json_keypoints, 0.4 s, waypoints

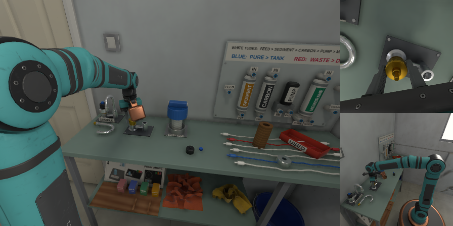R 639 -69 65, 1 0 -100, 36 -93 0, 41. Camera -101 -229 501, 88 -6 -47, -5 -100 3
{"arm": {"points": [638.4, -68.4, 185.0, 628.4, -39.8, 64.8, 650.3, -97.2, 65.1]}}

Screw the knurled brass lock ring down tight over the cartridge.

{"arm": {"points": [638.5, -70.5, 184.8, 625.3, -33.7, 65.1, 651.3, -105.5, 64.5]}}
